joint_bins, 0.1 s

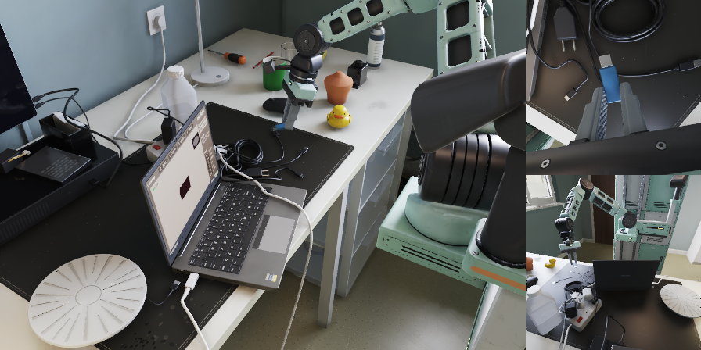R joints 74 55 58 102 -44 46 -47, 676 -378 115, 18 18 -97, 72 -69 1, 17. Torso joints 627. Camera 166 552 735, 43 -68 -60, -85 -53 -1

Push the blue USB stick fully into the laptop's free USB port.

128 130 131 128 127 133 117 0 128
